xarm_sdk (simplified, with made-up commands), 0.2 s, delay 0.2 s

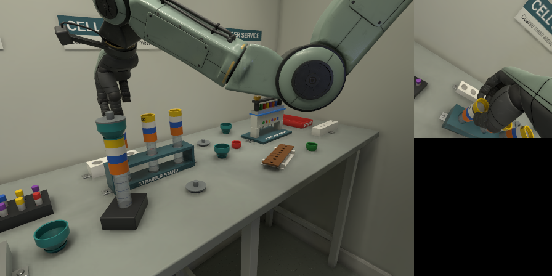R 400 557 191, 0 0 -100, 94 34 0, 29, tips 19 32 148, 31 79 150, 8 80 149, -13 52 68. Base. Camera -181 452 320, 92 -20 -33, -22 -98 -3
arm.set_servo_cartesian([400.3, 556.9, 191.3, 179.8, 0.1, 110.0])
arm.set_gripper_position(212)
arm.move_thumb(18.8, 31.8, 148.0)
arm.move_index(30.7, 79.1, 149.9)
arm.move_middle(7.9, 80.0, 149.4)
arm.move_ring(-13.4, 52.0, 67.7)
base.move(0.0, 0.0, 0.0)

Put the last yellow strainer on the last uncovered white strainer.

arm.set_servo_cartesian([400.2, 558.0, 181.4, 179.7, 0.0, 110.0])
arm.set_gripper_position(104)
arm.move_thumb(20.4, 44.2, 144.7)
arm.move_index(29.7, 71.9, 148.2)
arm.move_middle(7.4, 73.4, 147.3)
arm.move_ring(-13.4, 52.1, 67.7)
